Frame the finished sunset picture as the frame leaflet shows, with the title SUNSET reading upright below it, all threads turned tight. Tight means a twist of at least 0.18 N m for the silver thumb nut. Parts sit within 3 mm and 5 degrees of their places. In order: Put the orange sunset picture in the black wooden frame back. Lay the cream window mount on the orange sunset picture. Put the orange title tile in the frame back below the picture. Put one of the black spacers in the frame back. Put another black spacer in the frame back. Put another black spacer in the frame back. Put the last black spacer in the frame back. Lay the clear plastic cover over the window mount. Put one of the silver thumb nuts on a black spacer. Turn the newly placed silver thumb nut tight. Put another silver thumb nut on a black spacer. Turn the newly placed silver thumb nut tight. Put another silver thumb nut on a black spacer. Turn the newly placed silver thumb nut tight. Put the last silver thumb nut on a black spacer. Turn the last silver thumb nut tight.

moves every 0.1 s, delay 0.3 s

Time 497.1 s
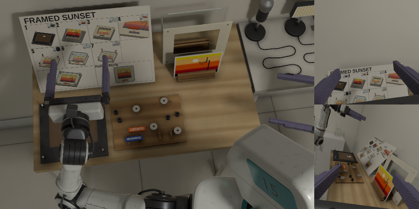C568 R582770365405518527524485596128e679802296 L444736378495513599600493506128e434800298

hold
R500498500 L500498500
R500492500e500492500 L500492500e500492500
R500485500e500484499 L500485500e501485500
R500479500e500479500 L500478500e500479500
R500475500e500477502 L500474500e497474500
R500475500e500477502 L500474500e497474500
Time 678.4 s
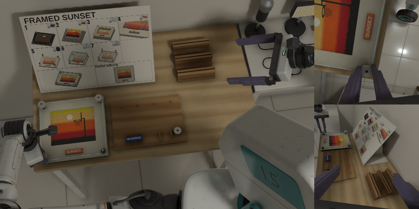C568 R554767394419554522526500597128e663741328 L401824334500600500524500403024e414721269

L500500500500556500500
L500500500500555500500
L500500500500551500510
L500500500500532500508
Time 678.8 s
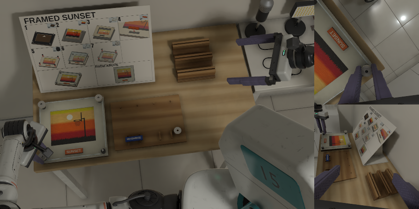C568 R554767394419554522526500597128e663741328 L401824334500600500444500417024e414722268

L500500500500507500500
L500500500500479500500e500502498
L500500500500458500500
L500500500500449500500
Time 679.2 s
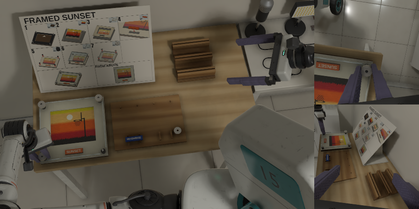C568 R554767394419554522526500597128e663741328 L401824334500600500408500462034e414722268

L500500500500448500500
L500500501500448500500
L500500500500448500500
L500500500500448500500e500501498
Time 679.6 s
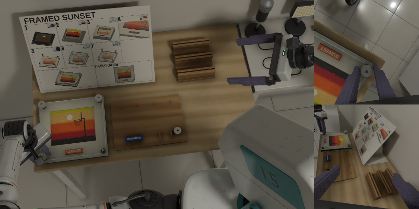C568 R554767394419554522526500596128e663741328 L401824333500600500446500416032e414722268

L500500500500448500500
L500500500500447500500
L500500500500447500500
L500500500500448500500
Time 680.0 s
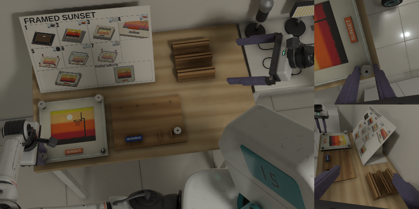C568 R554767394419554522526500597128e663741328 L401824334500600500521500402032e414722268

L500500500501448500500
L500500500500448500500
L500500500500448500500e500501498
L500500500500448500500
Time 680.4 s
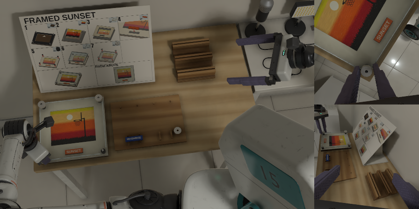C568 R554767394419554522526500596128e663741328 L401824334500600500584500446032e414721269

L500500500500448500500
L500500500500448500500
L500500500500448500500
L500500500500448500500
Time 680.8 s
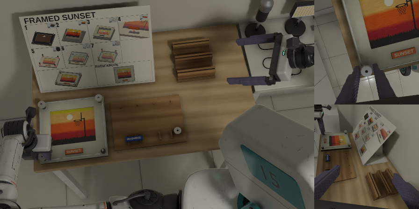C568 R554767394419554522526500597128e663741328 L401824334500600500598500522032e414721269

L500500500500448500500
L500500500500448500500e500502498
L500500500500448500500
L500500501500448500500
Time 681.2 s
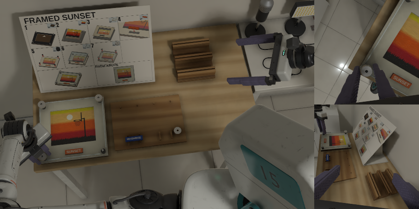C568 R554767394419554522526500596128e663741328 L401824334500600500554500584032e414720269

L500500500499447500500
L500500500500447500500
L500500500500448500500
L500500500500448500500
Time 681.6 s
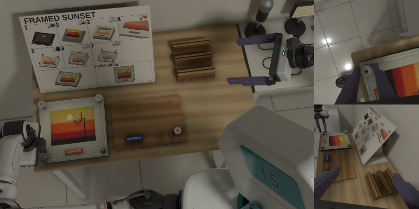C568 R554767394419554522526500596128e663741328 L401824334500600500478500598032e414720269

L500500500500452500500
L500500499500470500500
L500500500500489500500e499504500
hold
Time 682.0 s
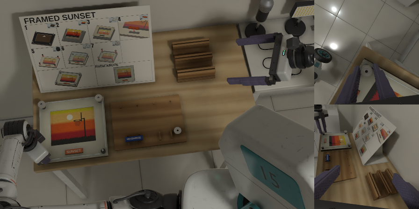C568 R554767394419554522526500596128e663741328 L401824334500600500416500554032e414719270

hold
L500500499500501500489
L500500500500505500500
L500500500500523500500
